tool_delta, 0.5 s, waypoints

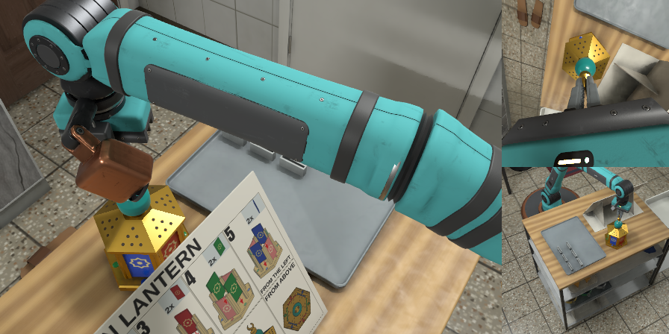R -196 529 450, 0 100 0, 100 0 -5, 7. Base. Camera 1581, -2 77 64, 100 2 0

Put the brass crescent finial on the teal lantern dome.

R500500518500500510493 B500500500
